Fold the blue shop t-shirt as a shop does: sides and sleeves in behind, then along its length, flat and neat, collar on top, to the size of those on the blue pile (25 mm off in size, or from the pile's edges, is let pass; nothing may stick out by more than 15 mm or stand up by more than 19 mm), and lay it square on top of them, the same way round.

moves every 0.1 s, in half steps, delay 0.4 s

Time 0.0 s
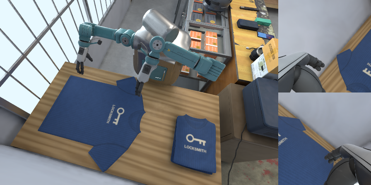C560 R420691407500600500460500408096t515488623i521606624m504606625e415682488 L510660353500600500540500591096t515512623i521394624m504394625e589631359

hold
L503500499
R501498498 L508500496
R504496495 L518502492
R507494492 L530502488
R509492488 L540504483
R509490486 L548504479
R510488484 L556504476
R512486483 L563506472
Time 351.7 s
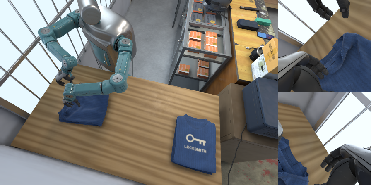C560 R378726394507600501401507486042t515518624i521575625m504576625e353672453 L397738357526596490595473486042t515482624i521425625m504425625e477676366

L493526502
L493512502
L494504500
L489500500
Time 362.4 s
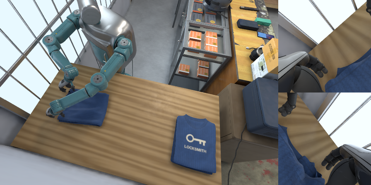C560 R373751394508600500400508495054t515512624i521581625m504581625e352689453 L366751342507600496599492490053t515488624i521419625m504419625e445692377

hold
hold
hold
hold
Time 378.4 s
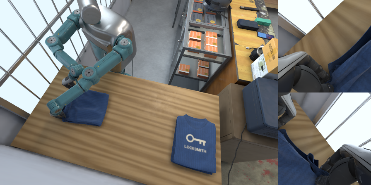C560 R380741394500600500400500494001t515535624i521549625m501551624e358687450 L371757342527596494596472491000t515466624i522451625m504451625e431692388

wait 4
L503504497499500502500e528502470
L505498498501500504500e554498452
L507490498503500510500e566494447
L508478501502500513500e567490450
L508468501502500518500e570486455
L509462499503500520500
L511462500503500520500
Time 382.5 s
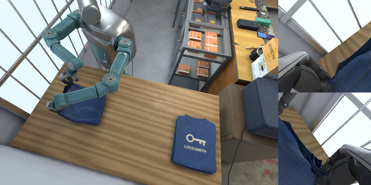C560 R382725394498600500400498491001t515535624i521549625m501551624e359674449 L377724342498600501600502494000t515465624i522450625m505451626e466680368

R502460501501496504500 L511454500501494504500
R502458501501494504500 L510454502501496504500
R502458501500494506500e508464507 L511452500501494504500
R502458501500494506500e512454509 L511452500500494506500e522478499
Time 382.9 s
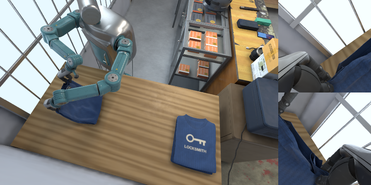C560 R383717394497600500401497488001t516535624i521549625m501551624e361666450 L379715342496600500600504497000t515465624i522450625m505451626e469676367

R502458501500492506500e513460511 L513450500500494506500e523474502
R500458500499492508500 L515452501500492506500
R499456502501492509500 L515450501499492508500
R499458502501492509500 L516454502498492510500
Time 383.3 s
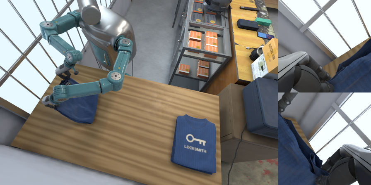C560 R383708394493600500402493484001t516535624i521550625m501551624e362659451 L381705342492600500600508501000t515465624i522450625m505451626e473672367

R498458499499492508500 L516452502500492511500
R496460501498490510500 L518454502501490509500
R496458501498490510500 L518454502498490510500
R496458501498488510500e510464514 L520456503498488510500
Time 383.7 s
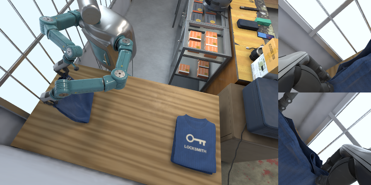C560 R383699394487599499403487478001t516535624i521550625m501551624e364652453 L383694342486599499599514507000t515465624i522450625m505451626e478668367

R496460499498488512500e511456521 L521456501498488510500
R496462501498488512500e510462519 L522458504498488512500
R496462501498488512500 L522460504498488512500
R496464499498486512500 L525464503498486512500
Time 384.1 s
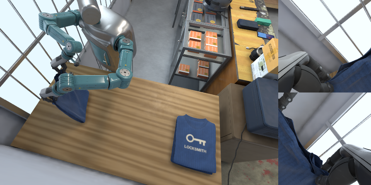C560 R382690394480598497406480471001t516535624i521550625m501551624e365647455 L387684342479598497597521514000t515465624i522450625m505451626e484665367

R497466497498486512500e499488508 L524464504498486512500e538488507
R499468497498486512500e499482515 L526466505498486512500
R499470497496484511500e501478515 L528470504496486511500
R499472496496484511500 L530472505496484511500
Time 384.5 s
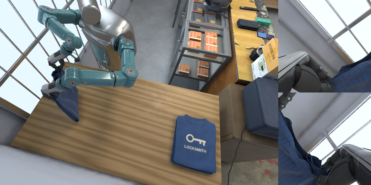C560 R381681394472596493412471463000t516535624i521550626m501551624e367639459 L392676343471596494593529522000t515465624i522450625m505451626e491663368

R502476494496486511500 L530474507496484511500
R504478495496486511500 L530478507496486511500
R505480493493484512500 L530478505496486511500
R507482494493484512500e492498505 L530482505494484511500
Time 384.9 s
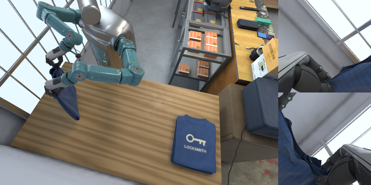C560 R380675393465593488419463454000t516535624i521550626m501551624e366635462 L397669343464593488587538531000t515465624i522450625m505451626e500662370

R507484494494484511500 L530484505494484511500
R507486494494486511500 L532486505494486511500
R507488494494486511500 L531486507494486511500t506460479
R507488492495486509500 L530488507495486509500
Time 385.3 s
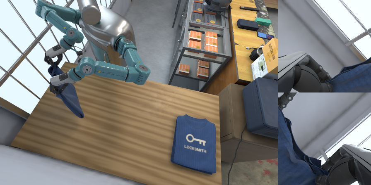C560 R381670391458589480429454447000t516535624i521550626m502551624e366633464 L403664344458589481579546540000t515465624i522451625m505451626e508662372

R507488494495486509500 L526490505495486509500
R507490494495488509500 L526492505495488509500
R507492492495488509500 L526492505495488509500
R509494493495488509500 L524492504495488507500
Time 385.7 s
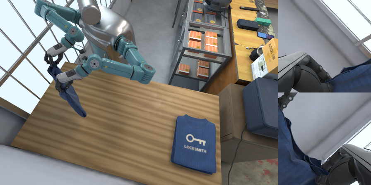C560 R382667389454584472438447442000t516535624i521550626m502551624e364632465 L410660345454584472571554545000t514465624i522451625m505451626e515664374

R508494495493490506500 L521494506493490506500
R506494496494492504500 L519494505493490506500
R504494495496492505500e492506499 L518496504496490505500
R504496495496492505500 L514496503497492503500
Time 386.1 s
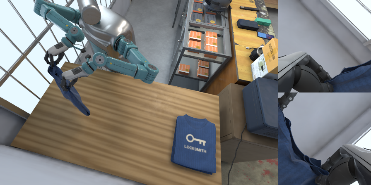C560 R383665387452580464448441439000t516535624i521550626m502551624e364631467 L415659346451580464562560550000t514465624i522451625m505451626e520666376

R504498495496494505500e489512494 L512496502497494503500
R503496497497494503500 L509496503497496503500
R503496497497496503500 L508498503499496504500
L506500502499496502500
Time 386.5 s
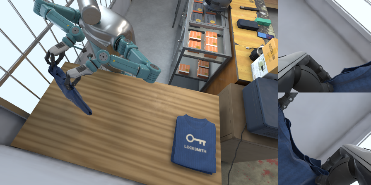C560 R385663386451577458454437438000t516535624i521550626m502550624e363631467 L419657347451576458556565551000t514465624i522451625m505451626e523667378

R501500498499498502500
L502498501
hold
hold
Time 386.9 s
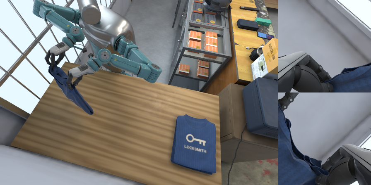C560 R385663385451574454458434438000t516535624i521550626m502550624e361633466 L421657347451574455553567552000t514465624i522451625m505451626e525668379

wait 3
B498505503
B495514510
B490525519
B485536528
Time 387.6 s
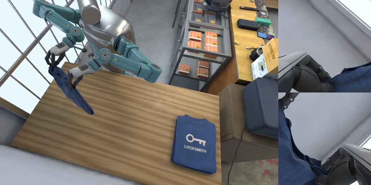C560 R385663385451574454459434437000t516535624i521550626m502550624e361633466 L421656347451574454553567552000t514465624i522451625m505451626e525668379

B481545534
R506498500 B478551538
B476556542
B475558544
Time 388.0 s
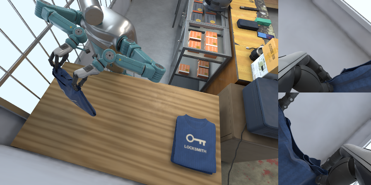C560 R394663381453574453460434436000t516535624i521550626m502550624e368633462 L431656345453574453551567554000t514465624i522451625m505451626e534668379

B476557543
B477554541
B479549538
B482542533
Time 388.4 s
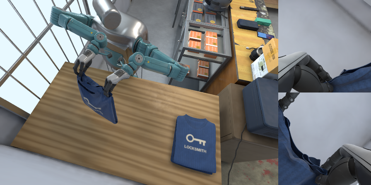C560 R431663369458574447468434432000t516535624i521550626m502550624e396633446 L472657337458574448545567559000t514465624i522451625m505451626e570668383

B486534526
B490524518
R494500500 B495512509
B499506504
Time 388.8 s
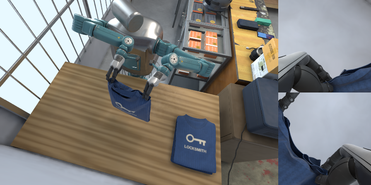C560 R474663360465574443477434428000t517535624i521551626m502550624e428633432 L518657334465574443536567565000t514465624i522451625m505451626e609668393

B502511508
B504523517
B505536526
B506547533
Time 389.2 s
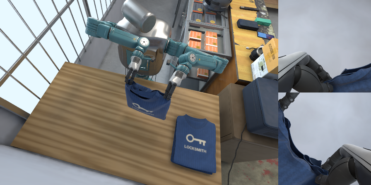C560 R494663359469574441482434427000t517536624i521551626m502550624e444633428 L540657335468574441532567567000t514465624i522451625m505451626e627668399

B506554538
B507559542
B507563544
B507563545
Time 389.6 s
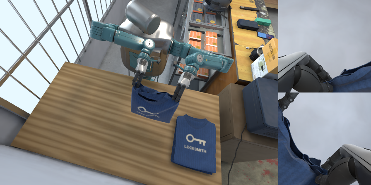C560 R507663353472574439485434426000t517536624i521551626m502550624e454633420 L554656332472574439529567568000t514465624i522451625m505451626e639668399

Rm503489494 L502500501 B507560543
B506554539
B505547534
Rm501488493 B505538527
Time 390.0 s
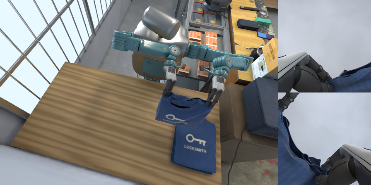C560 R547663341480574436494434425000t517536624i521551626m502550624e486633401 L597656326479574436521567571000t514465624i522451625m505451626e672668404

B504527519
B502514511
Rt503540479m503489494
hold
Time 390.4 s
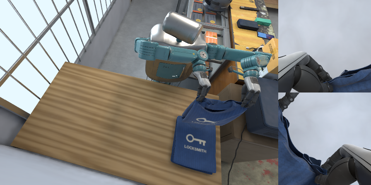C560 R588663335487574434504434425000t518535624i521551626m505550624e519633387 L639657326487574434512567573000t513465624i522451625m505451626e703668413

hold
hold
hold
hold
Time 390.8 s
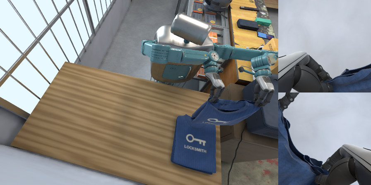C560 R600663334490574434507434425000t517535624i521551626m503549624e530633383 L652657327490574434509567574000t513465624i522451625m505451626e713668416

hold
hold
hold
hold
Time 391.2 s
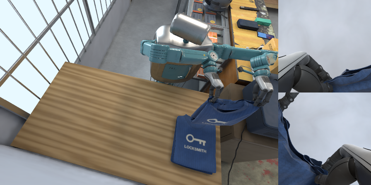C560 R599663334490574434506434425000t518536624i522551626m507550625e530633383 L651657327490574434509567574000t513465624i522451625m505451626e712668416

hold
hold
hold
hold
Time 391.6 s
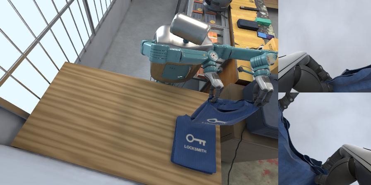C560 R600663334490574434506434425000t518536624i522551626m507550625e530633383 L651657327490574434509567574000t513465624i522451625m505451626e713668416

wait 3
R499500497 L499500497
R498500495500498500500 L498500495500498500500
R495500490 L495500490
R493500485 L494502483
R490500479497500501500 L491502478498500499500
R487500476 L489502472496502501500
R485500471497500501500 L486502469
R484500469497500501500 L485502465497502501500
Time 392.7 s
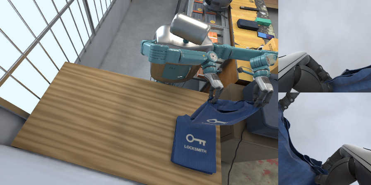C560 R599663333491574434507434425000t518536624i522551626m507550625e529633383 L650657326490574434508567574000t513465624i522451625m505451626e712667415

R483500464495500502500 L485502460496500501500
R482500462 L483502458496500501500
R481500459495502502500e491504497 L482502455496502501500
R480502456e491504497 L481502453496502501500
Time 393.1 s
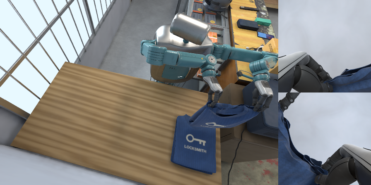C560 R596663327490573432508433426000t518536624i522551626m507550625e526635382 L648657319490573432509568572000t513465624i522451625m505451626e710667411

R479500454495500502500 L481504448496502501500
R477502451495500502500 L479504446495502502500
R476502449495500502500 L479504446493502502500e478500466
R478502449495500502500 L479506446493502502500e473494464
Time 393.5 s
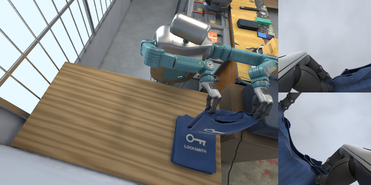C560 R592663319488571430508431428000t518536624i522551626m507550625e524636380 L644658310489571430509570570000t513465624i522451625m505451626e707666404

R477504447495502502500 L478506443494502500500e469500461
R477504447495502502500 L478506443494502500500e469506461
R477504447495500502500 L478508443495502502500e469506463
R477506447495500502500 L481508442495502502500
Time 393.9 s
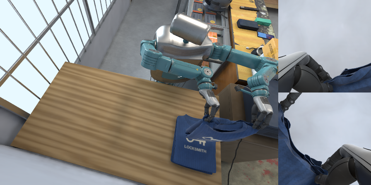C560 R587663308487568428509429431000t518536624i522551626m507550625e521639379 L640659298487568428510573568000t513465624i522451625m505451626e702666396

R477506447493500502500e499514491 L481508442493502502500
R479508448493500502500 L480510444493502502500
R482508451495500502500 L479510446493502502500
R480508450495502502500 L481510446
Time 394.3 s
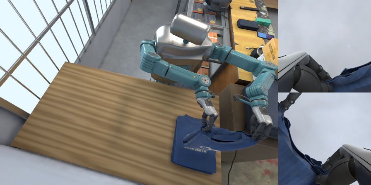C560 R582664296485565426510426433000t518536624i522551626m507550625e519642377 L635660286485566426510575565000t513465624i522451625m505451626e696666388

R482508451495502502500 L483510447496500501500
R482508455495500502500 L484508451493500502500
R483508458495500502500 L485510454495502502500
R483508458496500501500e508516495 L486508457495502502500
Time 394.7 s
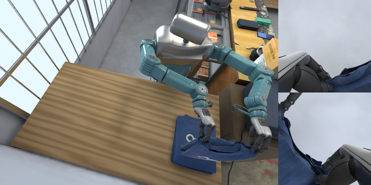C560 R578666285483562424511424436000t518536624i522551626m507550625e519646374 L630662273483562424511578561000t513465624i522451625m505451626e688668381

R487506461496500501500e515512495 L487508459496500501500
R487504465495500502500 L488508462496500501500
R487504472 L488504468496500501500
R488508474497500501500 L491508473496500501500
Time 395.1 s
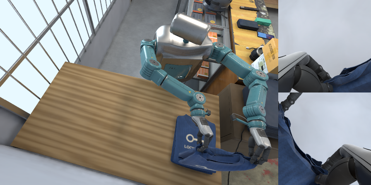C560 R574667275482559422511422438000t518536624i522551626m507550625e521651372 L627664263481560422510580559000t513465624i522451625m505451626e679671374

R491504478 L492506476
R495502483497500501500 L494502481497500501500
R496500488 L496500488
L498500493
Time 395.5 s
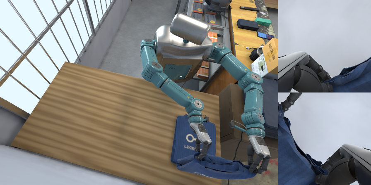C560 R571669268481557420512421440000t518535624i522551626m507550625e523654371 L624666255481557420510582556000t513465624i522451625m505451626e670672370

R499500497
L501498498
R500500500
L500500500
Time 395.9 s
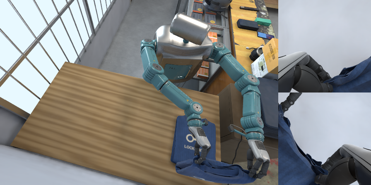C560 R570669264481556420513420441000t518535624i522551626m507550625e525657370 L623666251480556419510583555000t513465624i522451625m505451626e665673368

hold
hold
hold
hold
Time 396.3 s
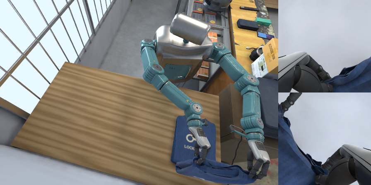C560 R570669264481556420513420441000t518535624i522551626m507550625e525657370 L623666251481556419510583555000t513465624i522451625m505451626e664673367

hold
hold
hold
hold
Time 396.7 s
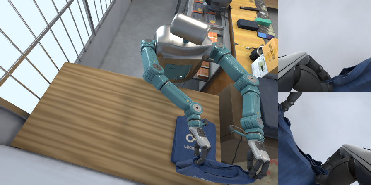C560 R570669264481556420512420441000t518535624i522551626m507550625e525657370 L623667251481556419510583555000t513465624i522451625m505451626e664673367

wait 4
R500502500 L500502500
R500504500 L500504500
R499508502 L499508502502500501500
R499512502502502501500 L501512503
R501516503503502499500 L501516503503500499500
R503520503503500499500 L501520503503500499500
R501524504504500499500 L501524504503500499500
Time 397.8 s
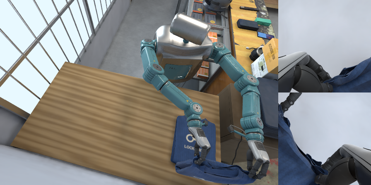C560 R570670264481556420512420441000t518535624i522551626m507550625e525657370 L623667251481556419510583555000t513465624i522451625m505451626e664674367

R500526506504500499500 L502526507504500499500
R502528507504500499500 L502528507504500499500
R504530508505500498500e498504499 L503530510505500498500
R503532510505500498500e496502501 L504532512507500498500
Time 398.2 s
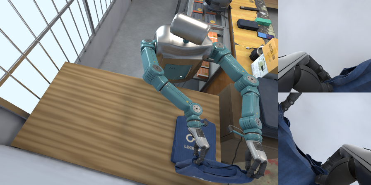C560 R570673264480558421512421440000t518535624i522551626m507550625e525659370 L623670251481558421510582557000t513465624i522451625m505451626e665675368

R503532514506500500500 L503532516507500498500e521504508
R504532518506500500500 L504534518507500498500e524506511
R504532523507500498500 L505532521507500498500e524508511
R505530527507498498500 L507532528507500498500e531510515
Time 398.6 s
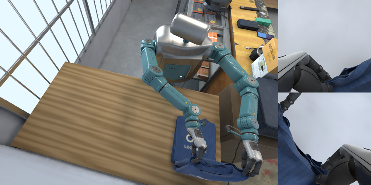C560 R570680266481561423511423437000t518535624i522551626m507550625e524660369 L623677253481560422511580559000t513465624i522451625m505451626e668678368

R506530530509498499500 L507530532507500498500
R509530533509500499500 L509530535507500498500
R510528536509500499500 L510530538507500498500
R511528540509500499500 L510528542509500499500
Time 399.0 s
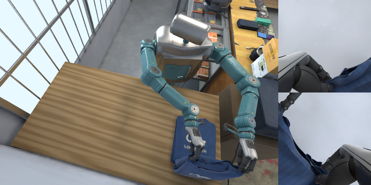C560 R571687270481564425510426434000t518535624i521551626m507550625e522661369 L624684257482564426512576563000t513465624i522451625m505451626e673680370

R510526542509500499500 L511526545509502499500
R510526544509498499500e490490503 L511528546509502499500
R511526545508498501500 L513528547508500496500
R511526545508500501500 L511528546508500496500
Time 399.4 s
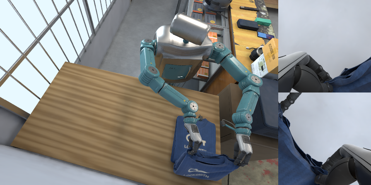C560 R573693277483569429510430429000t518535624i521550626m507550625e519661369 L626691264483568429513573567000t513465624i522451625m505451626e680682374

R511528546509500499500 L511528546509500499500
R511526545509498499500 L511528546509500499500e529498525
R510526542509498499500 L511528545509500499500
R510528542509500499500 L510528542510500497500
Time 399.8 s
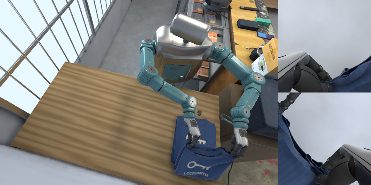C560 R575699286484573433511434426000t518535624i521550626m507550625e517660369 L629697275484573433514569571000t513465624i522452625m505451626e688684379

R509530539509500499500e504500499 L509532539510500497500
R510528536507500498500 L510530538507500498500
R509528535507500498500 L510530536507500498500
R507530532509500499500 L509528533507500498500
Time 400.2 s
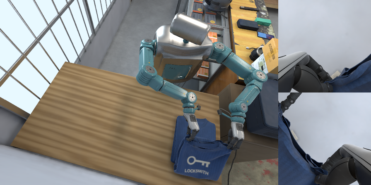C560 R577705296485577438511439422000t518535624i521550626m507550625e516660369 L631703285484576437515564575000t513465624i522452625m505451626e694684385

R508530531509498499500 L507530532507500498500
R509528529507498498500 L506528530507500498500
R507526528507500498500 L507528528507500498500
R506524524506500500500 L506526525507500498500
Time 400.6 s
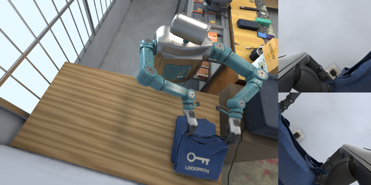C560 R579711304486580442511443419000t518535624i521550626m507550625e516662369 L633709293486580442516560579000t513465624i522452625m505451626e698686390

R505524521504500499500 L507524522507500498500
R505522521504500499500e509504499 L503522520507500498500
R504520518504500499500 L504520518
R503516516504500499500 L505518517504500499500
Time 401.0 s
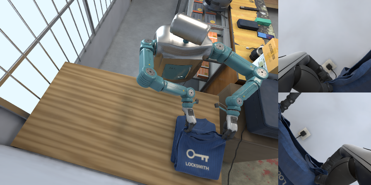C560 R581718311487583446510447416000t518535624i521550626m507550625e517664368 L635716300487583446517556581000t513465624i522452625m505451626e701687393

R503516514504500499500 L503516514
R502512511 L502512511503500499500
R503510510503500499500 L503510510503500499500
R502508507 L502508507
